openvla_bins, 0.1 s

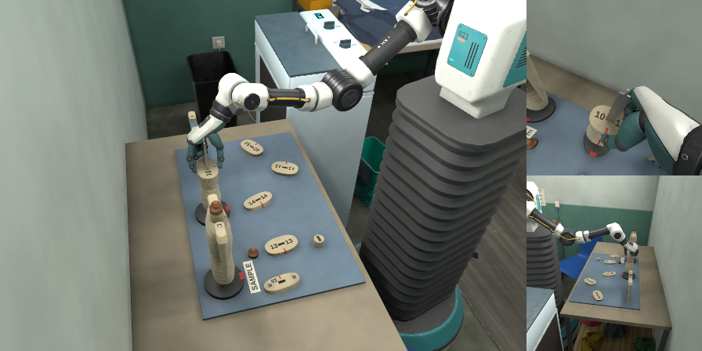R -155 -26 1179, 8 92 39, -97 17 -20, 35, tips 15 12 124, 15 79 125, 6 45 62, -10 43 56, -22 41 51. Base. Camera 979, 0 -73 -68

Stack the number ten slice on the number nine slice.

127 122 128 128 128 128 99 128 127 128 128 129 128 128 128 128 128 128 128 128 128 128 128 128 128
